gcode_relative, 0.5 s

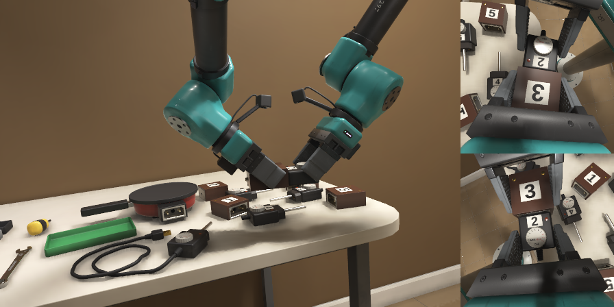R 522 -125 131, 44 54 -72, 78 -63 0, 55. L 568 -69 127, -46 -55 -69, -77 64 0, 65. Camera 152 397 267, 74 -66 -15, -67 -74 -10

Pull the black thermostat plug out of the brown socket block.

T1 G91 G1 X-10.8 Y-13.1 Z0.3 A0.0 B0.0 C0.0 S43.0
T2 G91 G1 X0.0 Y0.0 Z0.0 A0.0 B0.0 C0.0 S53.0
